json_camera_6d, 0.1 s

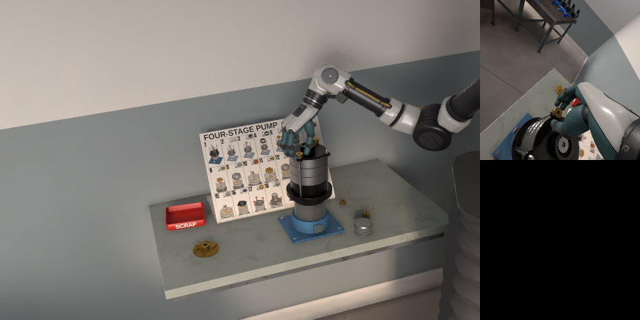R 170 -21 1415, 9 90 43, -91 25 -33, 28, tips 15 25 124, 24 68 125, 6 68 125, -10 41 61, -21 39 55. Base. Camera 880, -9 -90 -43
{"arm": {"position": [0.170, -0.021, 1.415], "rotation": [0.410, 0.356, -0.840, -0.907, 0.254, -0.335], "gripper": 0.028, "thumb": [0.015, 0.025, 0.124], "index": [0.024, 0.068, 0.125], "middle": [0.006, 0.068, 0.125], "ring": [-0.010, 0.041, 0.061], "little": [-0.021, 0.039, 0.055]}, "base": [0.000, 0.000, 0.000]}

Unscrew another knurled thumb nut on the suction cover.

{"arm": {"position": [0.168, -0.020, 1.414], "rotation": [-0.073, 0.432, -0.899, -0.993, 0.047, 0.104], "gripper": 0.027, "thumb": [0.015, 0.026, 0.124], "index": [0.024, 0.068, 0.125], "middle": [0.006, 0.068, 0.125], "ring": [-0.010, 0.042, 0.063], "little": [-0.021, 0.039, 0.058]}, "base": [0.000, 0.000, 0.000]}
